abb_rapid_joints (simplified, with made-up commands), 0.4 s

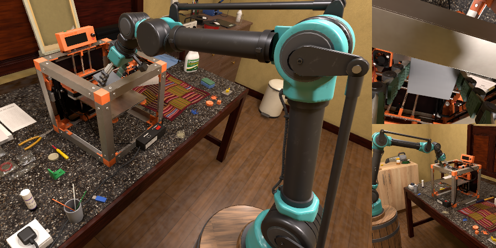R joints -41 19 104 5 62 168, 760 464 319, 31 36 -88, -79 62 -2, 79. Camera -50 359 778, 75 -19 -63, -15 -98 12
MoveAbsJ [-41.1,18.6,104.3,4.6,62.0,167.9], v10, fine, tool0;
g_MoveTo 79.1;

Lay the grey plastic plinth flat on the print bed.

MoveAbsJ [-41.8,25.6,102.8,1.9,76.2,169.4], v100, fine, tool0;
g_MoveTo 68.0;
